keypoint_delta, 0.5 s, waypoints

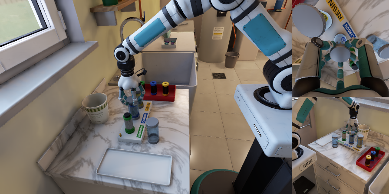R -110 499 669, 0 100 0, -23 0 -97, 50, tips 0 -34 146, 32 -11 146, 20 26 146, -19 27 146, -32 -10 146. Base. Camera 650, -5 59 81, 100 8 0

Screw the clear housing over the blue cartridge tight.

R501499500535501450464501550t500531482i460514472m474465470r525464470l541513471 B500500500
